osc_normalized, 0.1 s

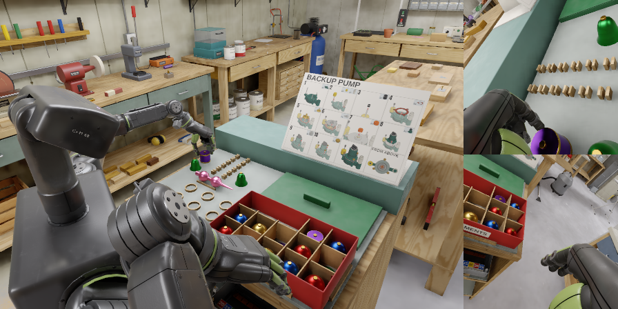R 217 -258 1125, 0 0 -100, 100 0 0, 96, tips 15 -12 123, 21 106 124, 4 106 125, -13 107 122, -28 104 102. L 512 531 916, 3 -2 -100, -91 40 -3, 25, tips 15 -19 125, 15 -74 126, 7 -43 74, -10 -40 66, -21 -39 59. Base. Camera 72 -526 1531, 41 77 -48, 87 -49 -3

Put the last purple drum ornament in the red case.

[0.000, 0.000, 0.000, 0.000, 0.000, 0.000, -1.00, 0.000, 0.000, 0.000, 0.000, 0.000, 0.000, 0.000, 0.000, 0.000, 0.000, 0.000, 0.000, 0.000, 0.000, 0.000, 0.000, 0.000, 0.000, 0.000, 0.000, 0.000, 0.79, 0.000, 0.000, 0.000, 0.000, 0.000, 0.000, 0.000, 0.000, 0.000, 0.000, 0.000, 0.000, 0.000, 0.000, 0.000, 0.000, 0.000, 0.000]
